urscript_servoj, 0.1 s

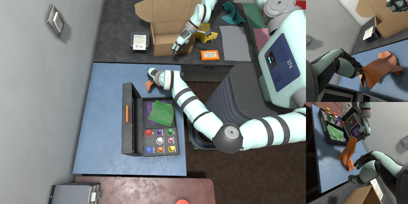R joints 61 85 -67 129 68 -46 51, 443 -215 161, 8 5 -100, 82 57 9, 29, tips 13 19 104, 18 60 105, 3 60 105. L joints 85 32 -81 77 79 -40 35, 586 -51 147, 10 -11 -99, -65 74 -15, 0, tips 11 -31 104, 18 -40 105, 4 -34 103. Torso joints 265. Base. Camera 601 379 870, -2 -39 -92, -100 1 2
servoj([1.0684, 1.4764, -1.1763, 2.2450, 1.1907, -0.7957, 0.8988]) # right
rq_move(164) # right
set_thumb([0.013, 0.019, 0.104]) # right
set_index([0.018, 0.060, 0.105]) # right
set_middle([0.003, 0.060, 0.105]) # right
servoj([1.4919, 0.5552, -1.4174, 1.3498, 1.3854, -0.7047, 0.6100]) # left
rq_move(255) # left
set_thumb([0.011, -0.031, 0.104]) # left
set_index([0.018, -0.040, 0.105]) # left
set_middle([0.004, -0.034, 0.103]) # left
set_torso([0.265])
set_base([0.000, 0.000, 0.0000])

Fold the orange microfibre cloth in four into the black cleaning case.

set_thumb([0.012, 0.018, 0.104]) # right
set_middle([0.004, 0.061, 0.105]) # right
servoj([1.4602, 0.5918, -1.4139, 1.3736, 1.3973, -0.6700, 0.5384]) # left
rq_move(254) # left
set_thumb([0.015, -0.056, 0.093]) # left
set_index([0.016, -0.024, 0.097]) # left
set_middle([0.004, -0.030, 0.101]) # left
